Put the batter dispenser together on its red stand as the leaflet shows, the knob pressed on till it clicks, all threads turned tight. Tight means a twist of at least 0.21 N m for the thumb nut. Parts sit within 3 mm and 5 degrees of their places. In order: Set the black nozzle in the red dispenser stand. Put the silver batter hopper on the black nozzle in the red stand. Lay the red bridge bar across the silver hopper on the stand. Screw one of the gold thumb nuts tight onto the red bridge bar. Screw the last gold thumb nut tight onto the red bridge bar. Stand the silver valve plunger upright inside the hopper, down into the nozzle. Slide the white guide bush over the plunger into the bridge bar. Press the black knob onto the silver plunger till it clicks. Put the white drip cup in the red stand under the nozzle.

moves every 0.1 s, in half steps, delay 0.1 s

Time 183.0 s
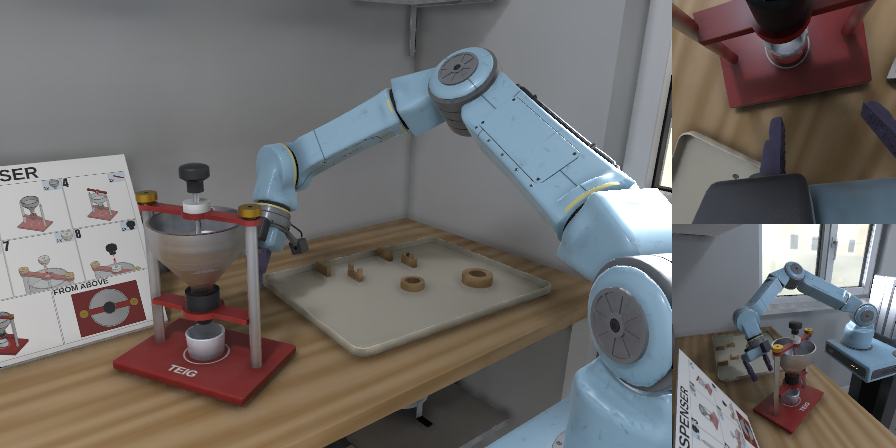C517 R465588457477583449409500541072e546513453

R502496502
hold
R500500500
hold
hold
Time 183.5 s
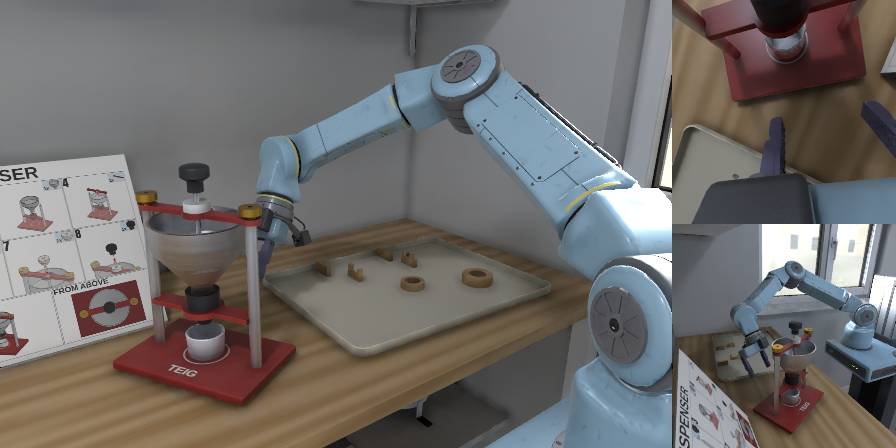C517 R466586458477583449409500540072e546513453

hold
hold
hold
hold
hold
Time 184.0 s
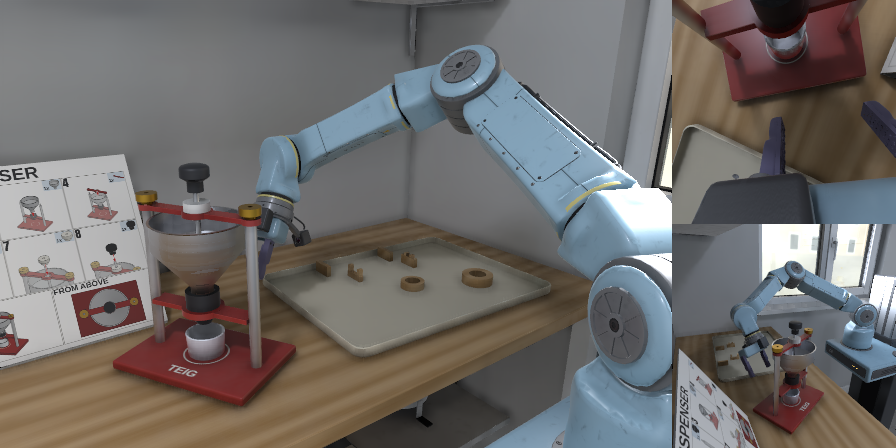C517 R466586458477583449409500540072e546513453

done
